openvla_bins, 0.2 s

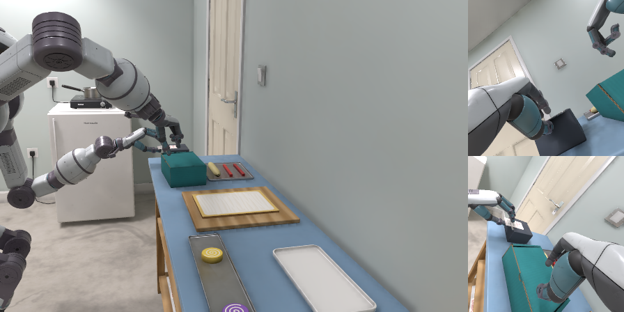R -248 -35 1585, 16 90 41, 43 -44 79, 28, tips 21 25 153, 22 92 154, 9 54 93. L -357 -48 1855, 84 40 37, -46 88 9, 16, tips 21 -40 153, 30 -77 155, 6 -76 155. Base. Camera 531, 3 -97 -26

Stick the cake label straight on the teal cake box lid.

128 128 128 128 128 128 30 128 134 128 129 123 127 128 128 128 128 128 128 128 128 128 16 128 126 128 128 130 128 128 131 128 128 128 128
